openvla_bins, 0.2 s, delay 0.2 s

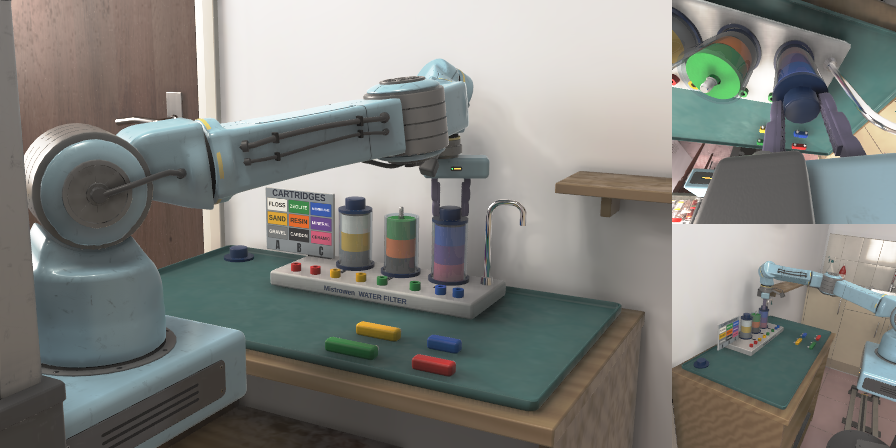R 171 -26 1434, 1 97 23, 100 1 -9, 35. Base. Camera 445, 0 -98 -22

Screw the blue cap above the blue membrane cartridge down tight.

132 127 132 129 208 147 103 128 128 128
